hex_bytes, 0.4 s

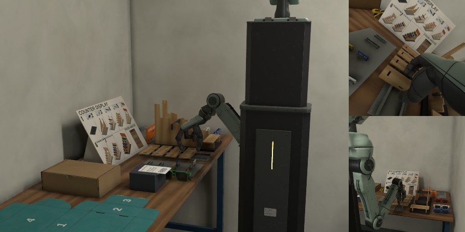R 70 604 2077, 1 100 0, -95 1 32, 60, tips 19 17 148, 31 96 150, 8 96 150, -13 48 79. Base. Camera 656, 0 21 98, 100 1 0

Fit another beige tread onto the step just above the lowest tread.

8027FF811800800800796800800800800800800800800800800800800800800800
